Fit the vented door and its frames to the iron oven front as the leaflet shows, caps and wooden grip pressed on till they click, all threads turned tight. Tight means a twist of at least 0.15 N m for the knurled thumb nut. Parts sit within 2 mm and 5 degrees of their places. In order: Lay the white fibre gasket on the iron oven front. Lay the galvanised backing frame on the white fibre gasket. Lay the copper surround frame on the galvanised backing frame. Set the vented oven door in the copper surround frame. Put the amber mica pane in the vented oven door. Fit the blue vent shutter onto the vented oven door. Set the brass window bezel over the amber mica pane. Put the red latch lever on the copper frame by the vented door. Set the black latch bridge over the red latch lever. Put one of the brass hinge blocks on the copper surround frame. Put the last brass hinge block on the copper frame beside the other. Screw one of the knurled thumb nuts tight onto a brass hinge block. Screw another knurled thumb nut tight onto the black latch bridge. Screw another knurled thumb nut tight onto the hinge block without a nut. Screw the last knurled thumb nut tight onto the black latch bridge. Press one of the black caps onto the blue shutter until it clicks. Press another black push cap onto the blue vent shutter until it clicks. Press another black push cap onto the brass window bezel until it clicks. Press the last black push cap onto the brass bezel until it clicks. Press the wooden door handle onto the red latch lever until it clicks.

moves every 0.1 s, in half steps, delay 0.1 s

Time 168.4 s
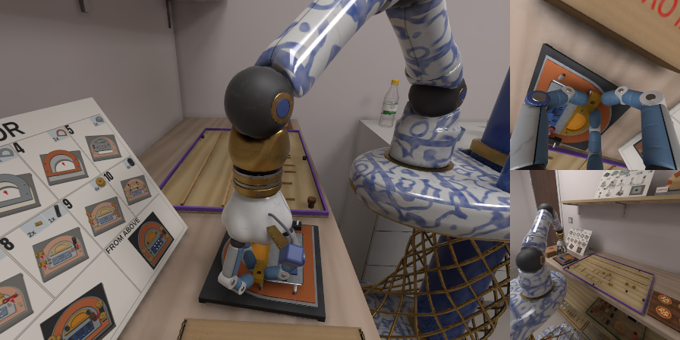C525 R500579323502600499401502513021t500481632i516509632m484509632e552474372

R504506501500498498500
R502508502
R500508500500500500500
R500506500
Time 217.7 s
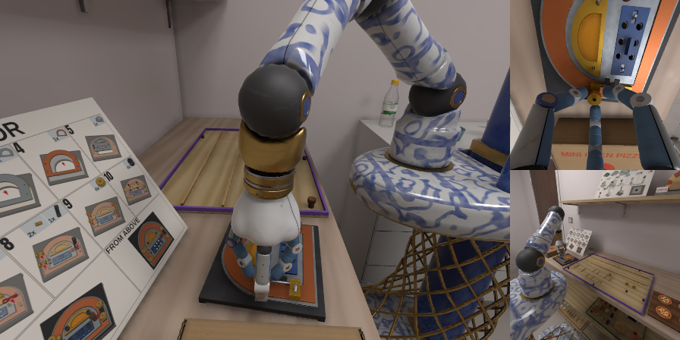C525 R503579323500600501593500463027t500479647i519511646m482511647e541478385

R500500500504376499500
R500500500504376499500
R500498500504386499500t500505500i496498500m504497500
R500500500502408498500i491495500m509494500
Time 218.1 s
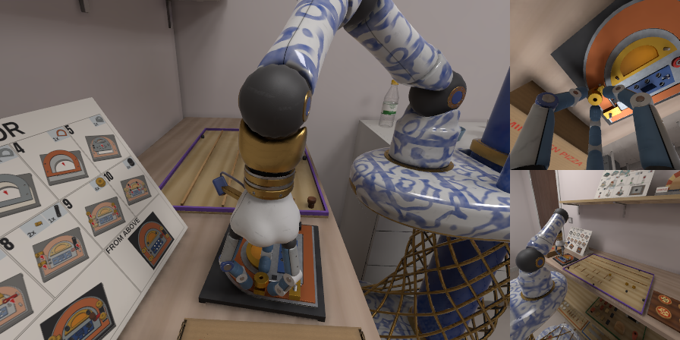C525 R502578323500600501588500547025t500480647i518510647m482511647e537481389

R500500500502440500500t500505500i491495500m504497500
R500500500500472500500t500505500i495497500m501500500
Rt500504498i496497497m506497497
Rt500507496i491493494m512494494
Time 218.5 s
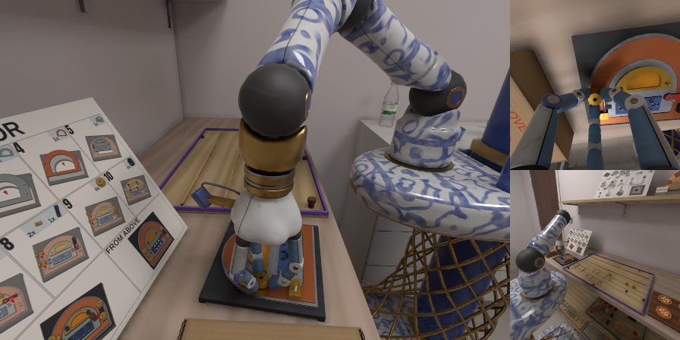C525 R502578323500600500572500569018t500484647i514509648m484509647e536482390

Rt500509495i489491492m515492492
R500500500500512500500t500507496i491493494m511494494
R500500500498534500500i491493494
R500498500498564500500
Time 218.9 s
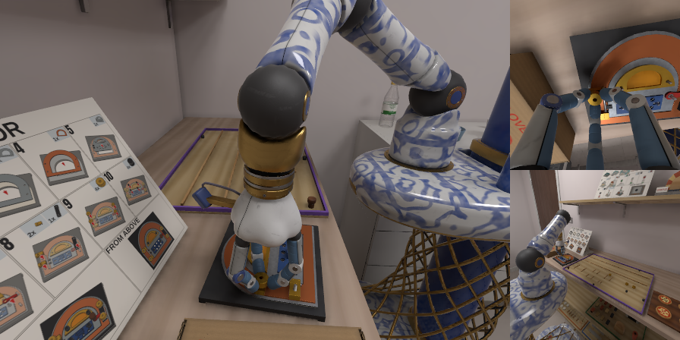C525 R503579323500600500579500561016t500484646i514508646m487509647e536482390

R500498500498596500500t500508497m510493495
R500498500496616501500i489493494m511492494
R500498502496622501500t500510496i487493493m512491493
R500498502496626501500t500511495i486493493
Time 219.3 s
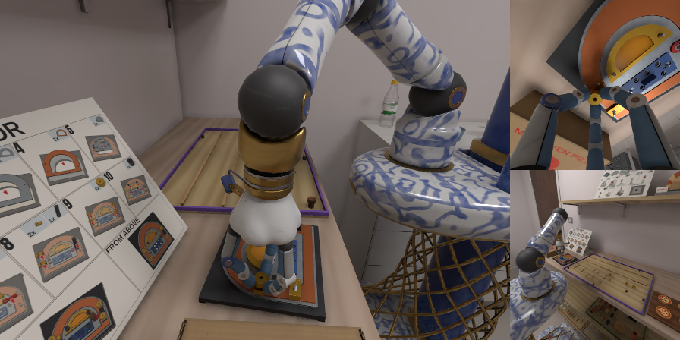C525 R503579323500600500600500501016t500484646i515507646m487509647e539479387

R500498500498626500500
R500498502498624500500m513491492
R500498502496624501500
R502498502496626501500
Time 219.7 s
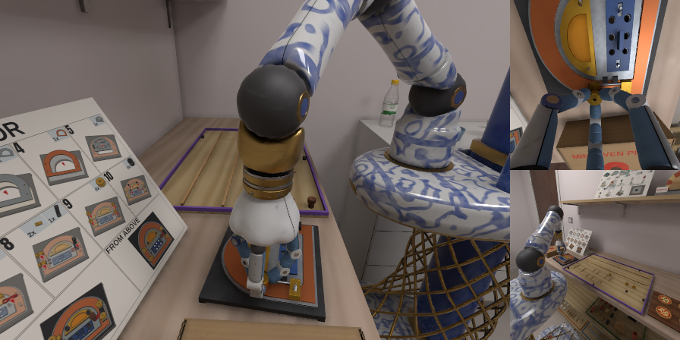C525 R502579323500600500563500423015t500484646i514508646m487508647e543476383

R502498502498624500500
R502498502498624500500
R502498502496626501500
R502498502496624501500
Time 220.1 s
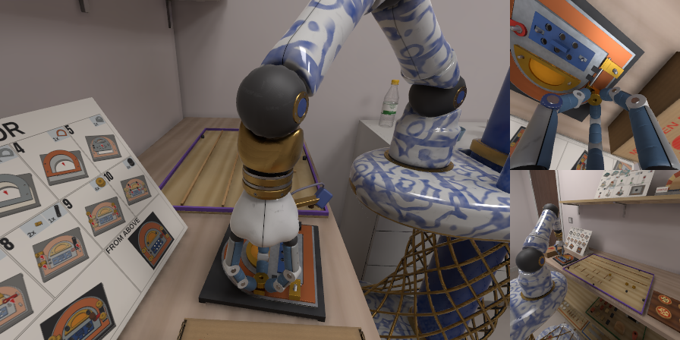C525 R502579323500600500469500405015t500484646i513508646m486509647e549474377

R502498502498626500500i488491493m513489492
R504498501498626500500
R504498501498626500500
R504498501498622500500
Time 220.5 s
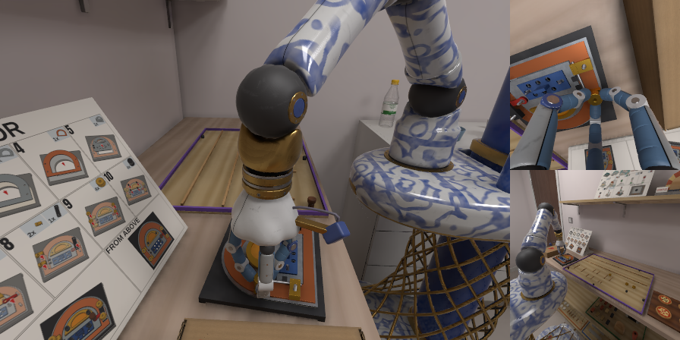C525 R502579323500600500406500466016t500485646i514509646m486509647e554473372

R504498501498622500500
R504498501498626500500
R504498501498624500500
R504498499498626500500
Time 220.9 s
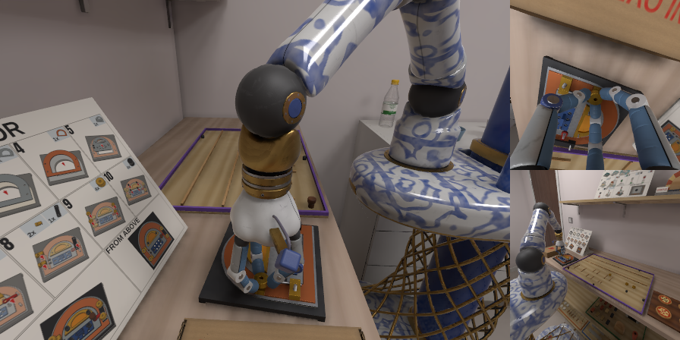C525 R502579323500600500414500551016t500485646i515508647m487508647e558473367

R504498499498624500500
R504498501498624500500
R504498501498624500500
R504498501498626500500
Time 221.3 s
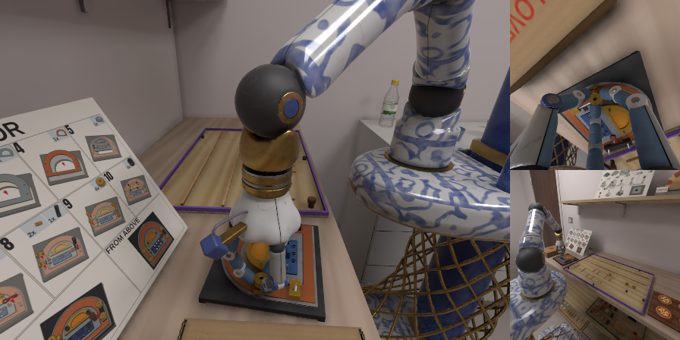C525 R502579323500600500485500599016t500484646i515507647m487508647e562474362

R504498499500626500500
R504498499500612500500t500506497i492496496m506494496
R504498501500590500500t500501500i499500500m501500500
R504498501500560500500t500499500i501501500m499501500
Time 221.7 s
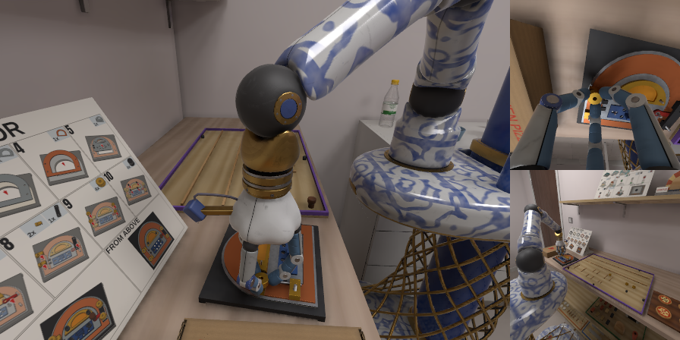C525 R502578323500600500560500580017t500483647i516507647m487508647e566476357

R502500502500530500500m498501500
Rt500499499i501502500m497501500
R500500502t500499499i502502500m497502500
Rt500498499i503502500m497502500
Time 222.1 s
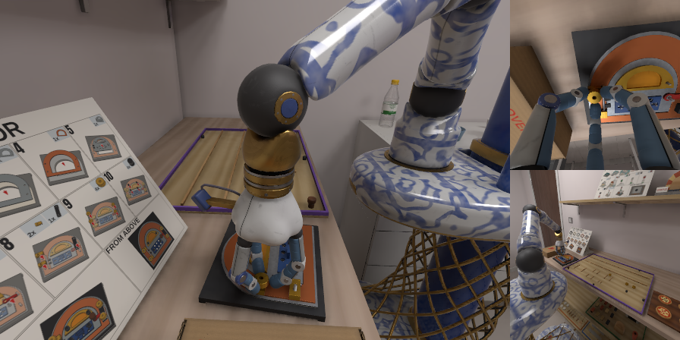C525 R502578323500600500570500571022t500480647i517509647m485509647e567476356

Rt500498499
R500500500500496500500
R500500500500478500500m498501500
R500500500500452500500t500500501i499500500
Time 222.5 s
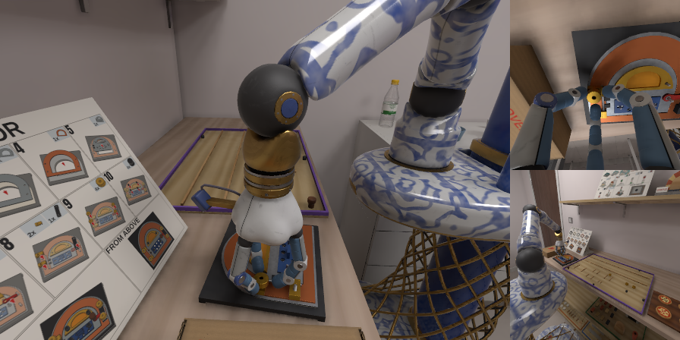C525 R502578323500600500565500576027t500478646i520510647m483511647e567476357

R500498500502418500500i499501500
R500498500502392500500m499500500
R498498500502378500500
R498500502502376500500
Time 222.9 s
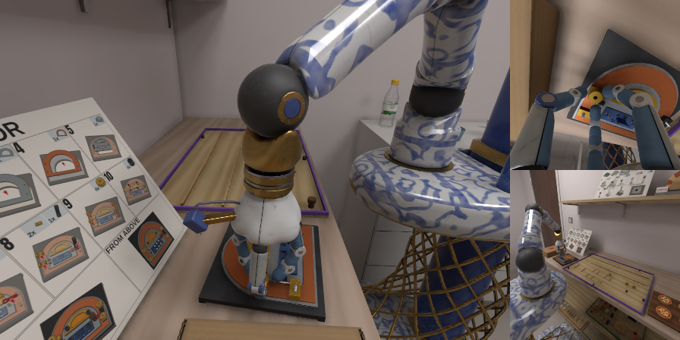C525 R502578323500600501501499600027t500478647i519511647m482511647e563474361

R500500500502376500500
R500498500502376500500
R500498500502376500500
R500498500502376498500
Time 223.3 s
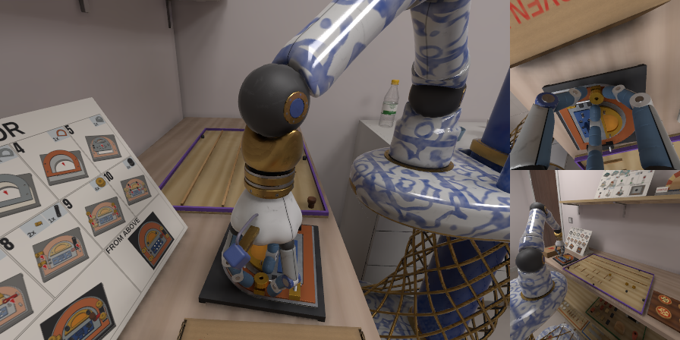C525 R502578323499600501423499564027t500478647i519511647m481511647e559473366

R500500500502376498500
R498500500502376500500
R498500500502376500500
R500500500504376499500
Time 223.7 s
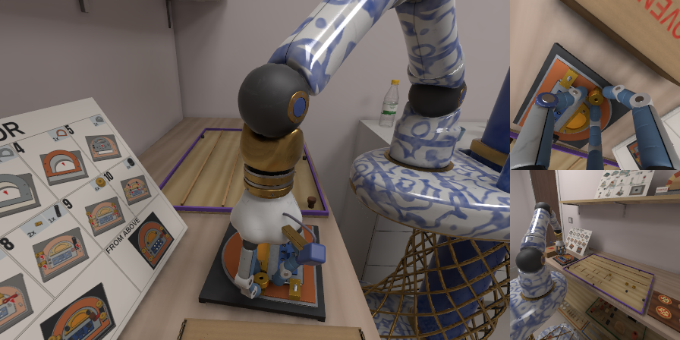C525 R502578323500600500402500480027t500478647i519511647m481511647e554473371

R500500500504374499500
R500500500502376500500
R498500502502376500500
R498500502504376499500
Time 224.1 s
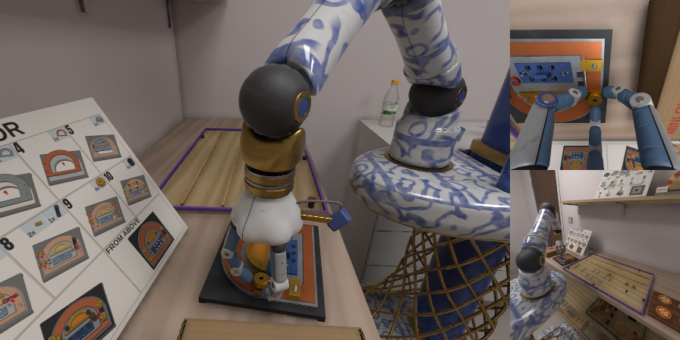C525 R502579323499600500454500411027t500478647i519511647m481511647e550473376

R500500500504376499500
R500498500504376499500
R500498500504374499500
R500500500504376499500
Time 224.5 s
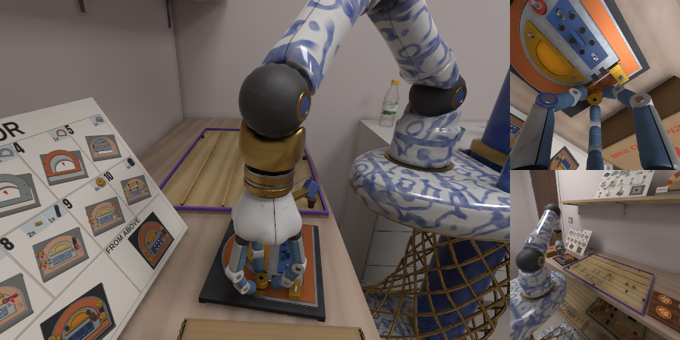C525 R502578323500600500541500409027t500478647i519511647m481511647e545475381

R500502500504376499500
R500500500504378499500
R500500500504376499500
R500500500504376499500
